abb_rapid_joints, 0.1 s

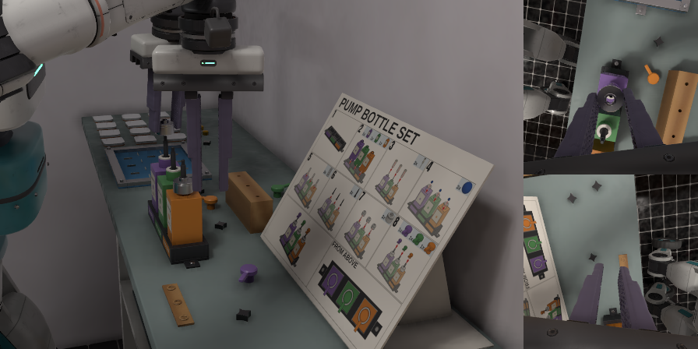R joints 129 65 -107 110 -69 101 -37, 390 -320 229, 0 0 -100, -99 14 0, 21. L joints 115 23 -95 107 -63 98 20, 352 89 197, -8 16 -98, 89 45 0, 35. Torso joints 328. Base. Camera 307 -1092 509, 18 93 -33, 98 -18 2
T_ROB_R: MoveAbsJ [128.7,64.8,-107.3,110.2,-68.8,101.4,-37.1], vmax, fine, tool0;
T_ROB_R: g_MoveTo 21.3;
T_ROB_L: MoveAbsJ [115.1,22.8,-95.2,107.2,-63.3,97.5,20.1], vmax, fine, tool0;
T_ROB_L: g_MoveTo 34.6;
Set_torso [328.1];
Set_base [0.0,0.0,0.0];

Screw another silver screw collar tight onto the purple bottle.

T_ROB_L: MoveAbsJ [114.7,22.8,-95.5,107.5,-63.8,97.1,20.3], vmax, fine, tool0;
T_ROB_L: g_MoveTo 23.5;
Set_base [-0.2,0.0,0.0];
